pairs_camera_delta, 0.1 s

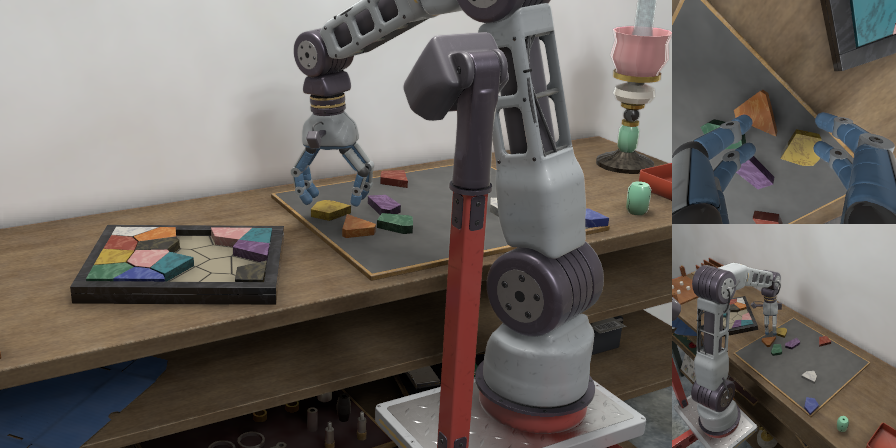R -3 -51 1576, 7 93 35, -95 -4 30, 69, tips 18 -42 145, 18 43 145, -18 43 145, -18 -42 145. Camera 620, 1 -93 -38

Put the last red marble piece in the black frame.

position x=+24 y=-18 z=+44 rotation rx=+0.7 ry=-3.1 rz=-0.4 grip=+1 thumb thumb_x=+0 thumb_y=-1 thumb_z=+0 index index_x=+0 index_y=+0 index_z=+0 middle middle_x=+0 middle_y=+0 middle_z=+0 ring ring_x=+0 ring_y=+0 ring_z=+0
